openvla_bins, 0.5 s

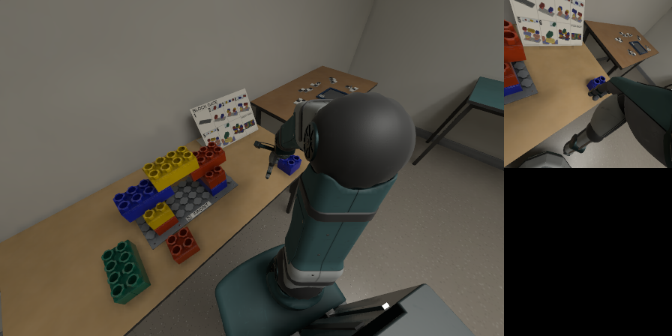R 80 -1 765, -23 75 62, 31 -55 78, 96, tips 15 -12 123, 21 106 124, 4 106 125. Base. Camera 856, 0 -66 -75

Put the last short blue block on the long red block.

127 128 128 128 128 128 255 128 128 128 128 128 128 128 128 128 127 128 120
